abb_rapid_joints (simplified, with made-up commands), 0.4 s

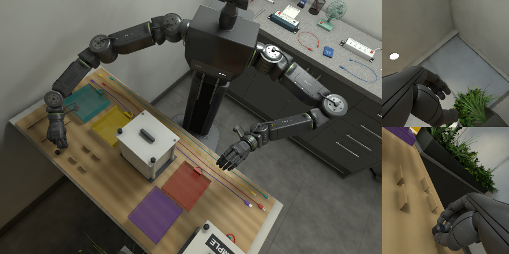R joints 54 60 -69 46 138 -40 -75, 598 -498 38, 23 10 -97, 87 42 25, 10, tips 12 26 104, 20 50 105, 5 47 105, -8 34 48, -18 33 44. L joints 85 69 -103 126 -46 -35 125, 547 146 280, 75 -44 -50, -44 25 -86, 26, tips 13 -20 104, 17 -59 105, 3 -58 105, -10 -59 102, -23 -61 92. Torso joints 800. Base. Camera 890 41 1010, -52 -4 -85, -30 94 14
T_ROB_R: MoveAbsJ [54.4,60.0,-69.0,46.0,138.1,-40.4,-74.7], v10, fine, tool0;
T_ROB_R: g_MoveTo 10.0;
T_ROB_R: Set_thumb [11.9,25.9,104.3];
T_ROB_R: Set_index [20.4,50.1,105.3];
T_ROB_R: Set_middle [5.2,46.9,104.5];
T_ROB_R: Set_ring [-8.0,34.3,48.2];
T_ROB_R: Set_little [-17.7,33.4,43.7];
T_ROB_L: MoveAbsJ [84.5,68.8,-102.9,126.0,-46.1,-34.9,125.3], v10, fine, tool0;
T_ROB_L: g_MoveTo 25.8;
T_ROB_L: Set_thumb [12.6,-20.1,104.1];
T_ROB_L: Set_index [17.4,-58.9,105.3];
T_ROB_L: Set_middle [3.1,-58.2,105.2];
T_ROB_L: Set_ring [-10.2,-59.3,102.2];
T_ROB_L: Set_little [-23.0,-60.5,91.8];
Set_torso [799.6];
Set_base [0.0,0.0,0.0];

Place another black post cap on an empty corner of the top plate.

T_ROB_R: MoveAbsJ [57.7,74.0,-71.6,75.3,130.2,-38.3,-61.5], v300, fine, tool0;
T_ROB_R: g_MoveTo 0.3;
T_ROB_R: Set_thumb [13.3,39.4,100.0];
T_ROB_R: Set_index [18.8,42.6,102.7];
T_ROB_R: Set_middle [4.7,42.3,102.3];
T_ROB_R: Set_ring [-8.4,35.2,47.0];
T_ROB_R: Set_little [-17.5,33.9,43.4];
T_ROB_L: g_MoveTo 26.0;
T_ROB_L: Set_thumb [12.7,-19.9,104.1];
T_ROB_L: Set_little [-23.0,-60.6,91.8];
Set_base [-0.1,0.0,0.0];
